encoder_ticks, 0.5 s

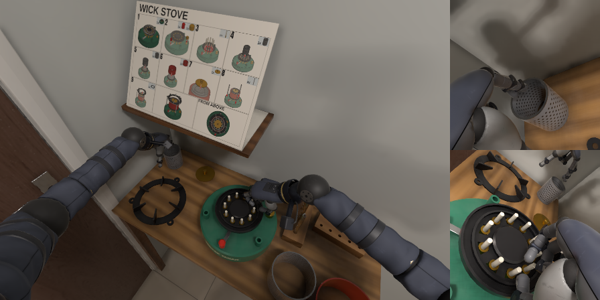R joints 36 31 -57 98 58 -53 -19, 484 -24 150, 4 8 -100, 39 92 9, 8, tips 17 31 106, 18 63 108, 7 44 73, -10 41 65, -21 39 59. L joints 40 37 -39 62 44 -43 10, 676 361 124, 6 -1 -100, -100 4 -6, 94, tips 15 8 124, 24 -102 126, 6 -102 126, -10 -40 66, -22 -39 60. Torso joints 828. Base. Camera 129 15 771, 68 12 -72, 18 -98 0
2452,2397,1400,3167,2707,1441,1837,8,17,31,106,18,63,108,7,44,73,-10,41,65,-21,39,59,2499,2467,1607,2748,2546,1553,2157,94,15,8,124,24,-102,126,6,-102,126,-10,-40,66,-22,-39,60,828,0,0,2048

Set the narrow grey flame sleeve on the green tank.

2344,2588,1425,3372,2698,1454,1881,8,17,30,106,17,63,108,7,44,73,-10,41,66,-21,39,59,2601,2362,1605,2497,2616,1657,1996,94,15,8,125,24,-101,126,6,-102,125,-11,-40,66,-21,-39,60,828,0,0,2048
